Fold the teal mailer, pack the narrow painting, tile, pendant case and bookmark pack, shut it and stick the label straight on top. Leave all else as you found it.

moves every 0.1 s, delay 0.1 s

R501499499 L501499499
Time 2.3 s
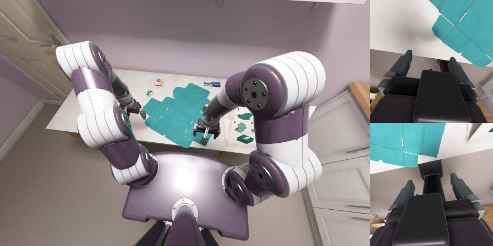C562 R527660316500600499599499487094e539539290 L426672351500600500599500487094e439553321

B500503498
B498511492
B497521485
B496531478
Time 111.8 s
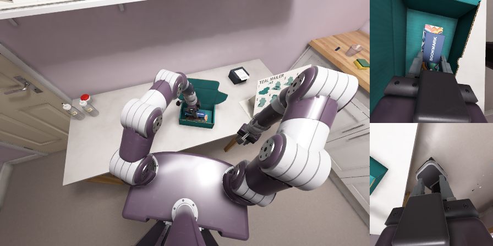C563 R580679317500600500576500435040e572554300 L520695373528596494485498401043e485585335

L499512499
L499506499
L500503500
hold
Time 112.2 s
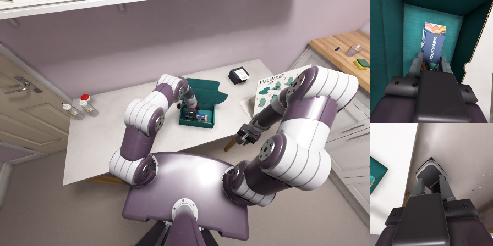C562 R581679317500600500576500435040e573554300 L520701373529596495485499401043e487591336

hold
R496495518500482500500 L499501499500500500516
R492491532500466500500
R493494523500476500500e494500507 Le499504497
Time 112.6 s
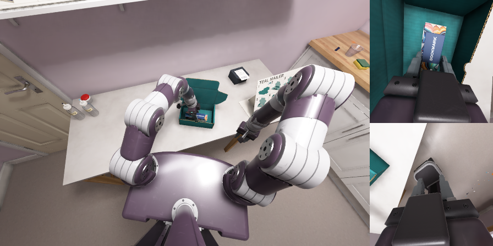C562 R579678322500600500587500451040e571554302 L520701373529596495485499401059e486592337

R497497507500492500500e498501504 L499501499e497508494
Re500499502 Le496509493
R499498502503500499500e501499502 L498499498501500502500e499506492
R497495520512497496500 L495488499507498513500e511487487
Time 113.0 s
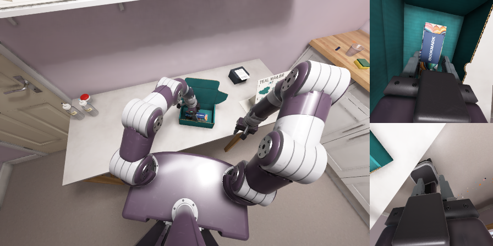C562 R578676326500600500593500464040e570553303 L520700373529596496485500401059e485593334

R494491539522493492500 L493475501513495522500
R492488545528492490500 L492469501510496516500
R491486547530493491500 L488470500504493506500
R489484549530494492500 L481474501499475500500
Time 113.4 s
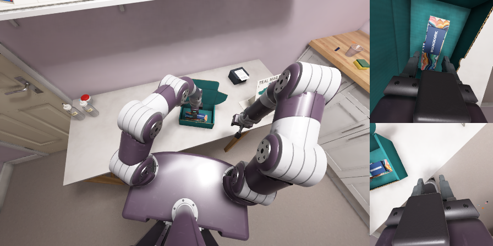C562 R576674343510594533596500473040e565553303 L517692373507599509490510401059e490585328

R489484549530494493500 L475478502497455496500
R490484548530494494500 L472482503497446495500
R490484545528492495500 L471484503497444495500
R493489535517479498500 L471486502497443495500
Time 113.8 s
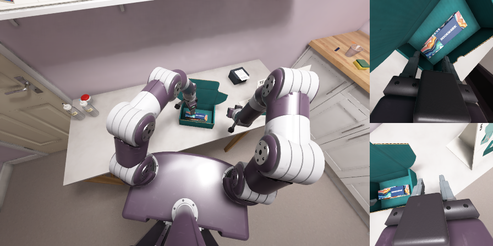C562 R572668364513570570598500482040e562559306 L507683374506599510555505417059e485576325

R496494524505465500500 L471487502499447495500
R500497518499459499500e536509498 L471486504508465493500e492493499
R501498515497458498500 L473485507518484491500e478483480
R502498512497462498500 L475485506522493492500e477490473
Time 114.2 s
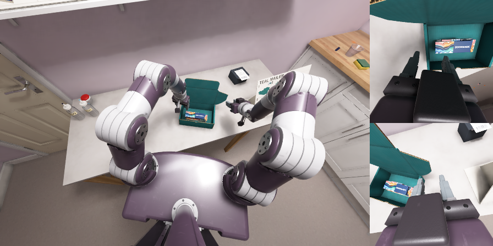C563 R570665376475564573595500533040e572563308 L494677376508597522594499467059e477568323

R501498511497465498500 L476486506521494494500
R501499509498470498500 L479488506517495496500
R502500506498478499500 L482491505512496497500
R502499505499484499500 L483494503510496498500
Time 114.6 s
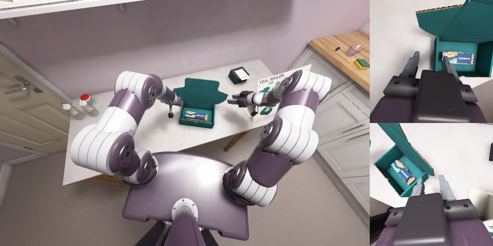C562 R570665381445567550567500574040e583568315 L485671379512586550597501475059e468566310

R500498504500485499500 L485494502510497498500
R500499504500485499500 L489494501509499497500
R501499506499483498500e503508506 L488493502510498497500e492510483
R501498510499473498500e505532520 L481489505516495497500e492509485
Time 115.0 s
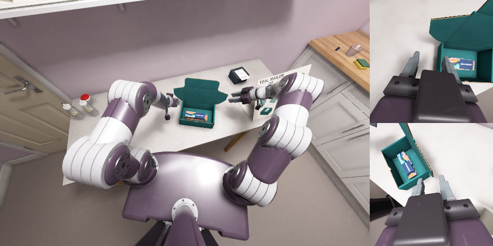C562 R571664383436569534547500588040e585574319 L479668380513577562598500479059e465567305

R502498510499467498500e504550523 L476485507520496497500e492501499
R502500505499479498500 L486489511513509498500e488497516
L499496513503523499500
R499499500 L503499513498530500500
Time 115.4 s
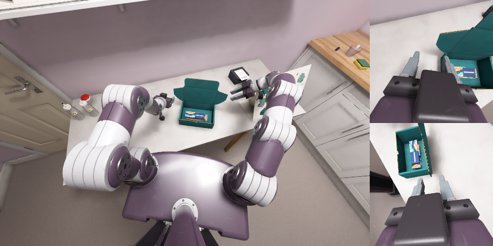C563 R572665387430571509513501599040e586590327 L473665385521562576596501472059e460570303

L504500513497536501500
L505499515498540502500
L504500515498541503500
L502499514498541503500
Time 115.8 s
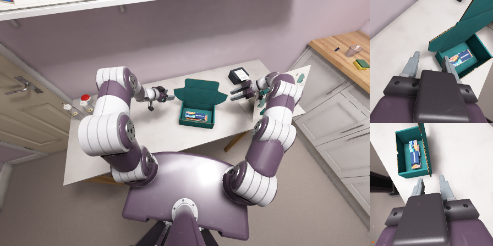C562 R572665387430571510514500599040e587590327 L476664392557565551566501425059e451570320

L501499513498541503500
L500499512499541504500
L499499512500541504500
L499500510500534503500
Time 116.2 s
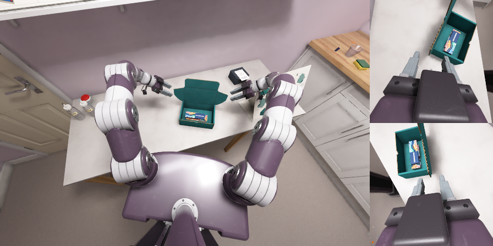C563 R572665387430571510514500599040e587589327 L476664398572569506508501400059e445580337

L500501504500517501500
L501500500500504500500
L501498498
hold
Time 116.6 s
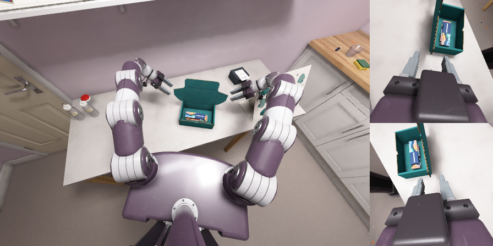C563 R572665386430571510514500599040e587589326 L476664400570571489485499401059e446593345

L500499499
hold
R499499500
hold
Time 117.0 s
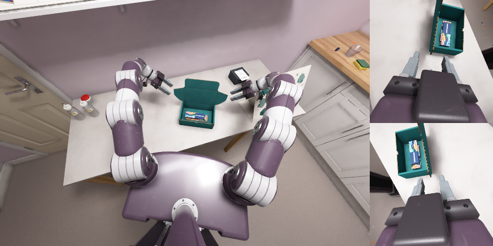C563 R572665387430571510514500599040e587590326 L476664400570570489485500401059e446593345

hold
R491508500500499500500 L508507496500500500481
R482517502 L517516495
R479520503499500500500 L520519495499500500500
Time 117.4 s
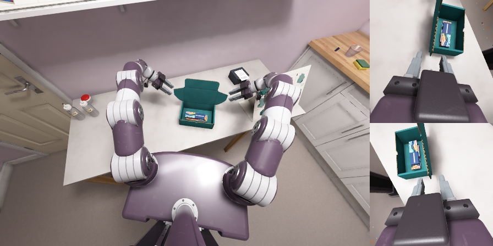C563 R569668387430571509513500599040e586591328 L478667399570570489485500401040e446594345

R482517503499500500500 L518518496
R489510501 L511511496
R496502498500500500500
hold
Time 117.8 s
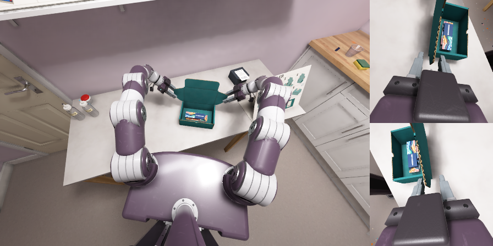C563 R563674388430571508513502599040e582595329 L485673398570570488485499401040e450597345

hold
hold
hold
hold
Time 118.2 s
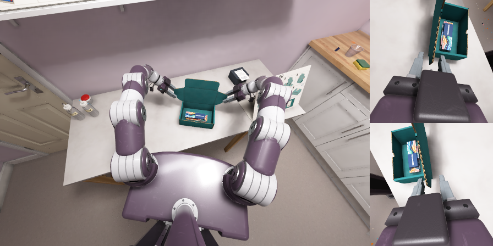C563 R563674388430571508513502599040e582595330 L485673398570570488485499401040e450597346

L500498498
hold
hold
hold
R499499499500500500460 L500499499500500500460
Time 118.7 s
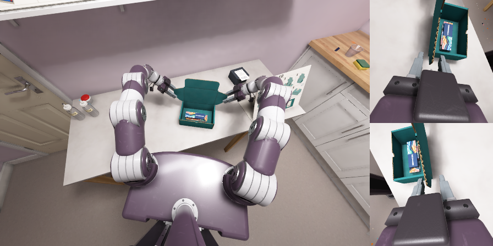C563 R563674388430571508513502599040e582595330 L485673398570570489485499401040e450597346

hold
R500499499
hold
R500499498500502500500 L500499498500497500500
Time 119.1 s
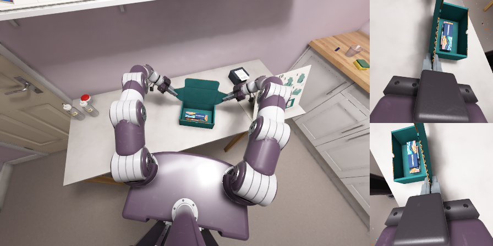C563 R563674388430571508513502599006e582595330 L485673398570570489485499401006e450597346

R498499494501514500500 L500499493500486500500
R496498489501527500500 L501498487500474500500
R490498483501538500500 L505497481500462500500
R486497481500545500500e478458474 L508497479500455501500e507474481
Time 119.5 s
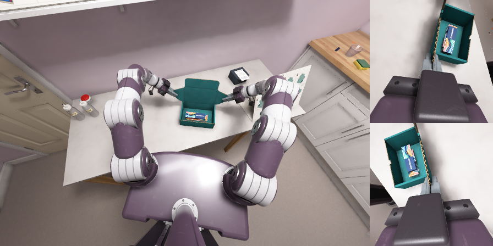C563 R563674386433570523534501594006e582585326 L485673396571570504507499400006e450587340

R484499481499544500500e483480483 L511499479499456501500e522467464
R483500485499540500500 L512499481499459502500
R485500490499535499500 L511500485500465501500
R487501493499527500500e479496494 L509501490500474500500e522501467
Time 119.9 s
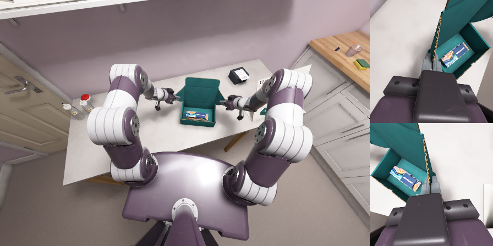C562 R557673380462571560585501552006e571568317 L489671389552571548568499427006e458572325

R488500495500522500500 L509499494501479500500
R488499497501520500500 L510499495501480500500
R488499497502519500500e485500499 L509498494501480500500e516507476
R488499497502520500500 L510498493502480499500e517503486
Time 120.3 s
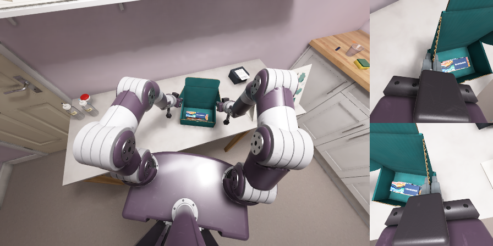C563 R553673378487571569598501517006e558565314 L492671385531571564590500457006e467573311

R488500498502521500500 L512499495502480499500e522499499
R488501499503521500500e483502502 L511500496503480499500e527496507
R489503498506517500500 L508503494506482499500
R491506493512511499500 L505506491512489498500
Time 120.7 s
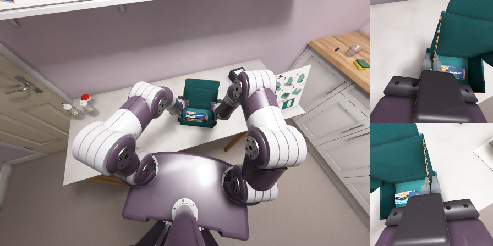C562 R549674377510569572599501486006e546568315 L496673384510569572599499487006e476574309

R495510490518505498500e489514503 L501508489518495498500e514525499
R497513489522501497500 L499511489522499497500
R498515489524498496500 L499514489523503497500
R498516490522496495500 L499514490523505498500
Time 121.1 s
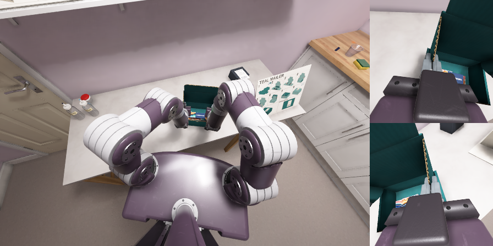C562 R547677374519549585597503476006e538579317 L496676380503549587600498498006e483583309

R499517491517496496500 L498515491518505498500e515540520
R500517492509495497500 L498515492509505500500
R501513494 L499511495502504501500
R500506497500498500500 L500504497
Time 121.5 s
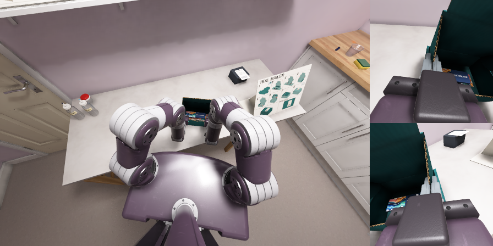C562 R547683369516526595598503483006e537599318 L496682376510526596599499490006e487599314

hold
hold
R499501499
R499501499499500500524
hold
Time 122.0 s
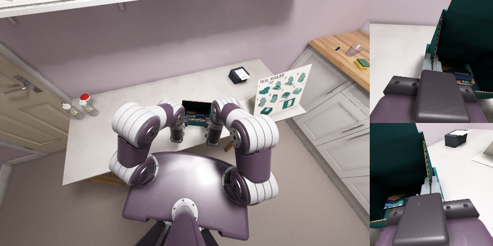C562 R547684369515525596599503484006e537601319 L495684375511526596599499489006e487600315

hold
hold
R498499493 L499500499501502501500
R497499479 L497500500501505504500e494502508
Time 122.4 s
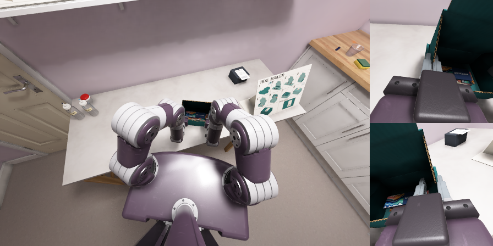C562 R547685369515526595599502484030e537601319 L495683375511526596599499489006e487600315

R497499471 L496500499501506505500
R499500472
R511499478500495492500 L498500499500501501500
R532495487497487477500
